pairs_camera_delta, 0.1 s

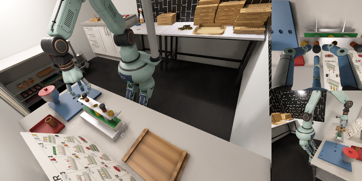R -283 8 658, 16 74 65, 41 55 -73, 34, tips 0 -25 146, 22 13 146, -22 12 146. Base. Camera 1397, -17 -74 -65

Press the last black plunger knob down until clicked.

position x=-3 y=-8 z=-7 rotation rx=+0.1 ry=+0.0 rz=+0.0 grip=+1 thumb thumb_x=+0 thumb_y=+0 thumb_z=+0 index index_x=+0 index_y=+0 index_z=+0 middle middle_x=+0 middle_y=+1 middle_z=+0 | base forward=+0 left=+0 turn_left=+0.0
